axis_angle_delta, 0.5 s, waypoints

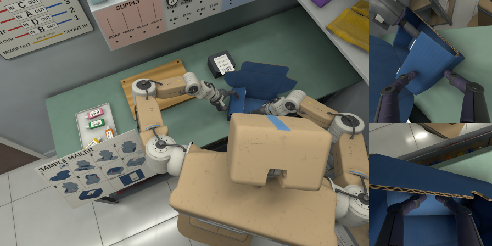R 456 -40 21, 22 28 -93, -35 92 19, 18, tips 0 -16 145, 0 18 146. L 450 98 87, 27 -60 -75, -65 46 -60, 56, tips 0 37 146, 0 -36 146. Base. Camera -126 131 1173, 35 14 -93, 27 -96 -4

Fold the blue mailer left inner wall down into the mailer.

right position: -0.1 -0.2 -1.0; rotation: -0.20 0.88 -0.44 0.7; gripper: 3.8; thumb: 0.0 -2.0 0.5; index: 0.0 0.0 0.0
left position: -1.2 -1.3 -1.2; rotation: 0.30 -0.44 -0.84 44.2; gripper: 5.6; index: 0.0 0.0 0.0
base: 0.0 0.0 0.0
